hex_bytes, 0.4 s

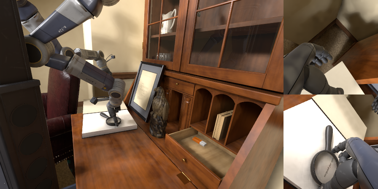R -140 363 660, 12 99 7, -47 0 88, 62, tips 14 -5 125, 14 99 126, 6 45 63, -10 43 56, -22 41 51. L -211 251 1037, 52 71 -48, 5 -59 -81, 70, tips 15 -4 125, 21 -89 126, 4 -89 125, -12 -90 122, -27 -92 108. Camera 1127, 1 31 95, 100 -4 0

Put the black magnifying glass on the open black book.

7FC7465B98008008003FA8067D87F48068267F48007F88528017CE84F8057F382D800800800800800800442800800800800800800800800800800800800800800800
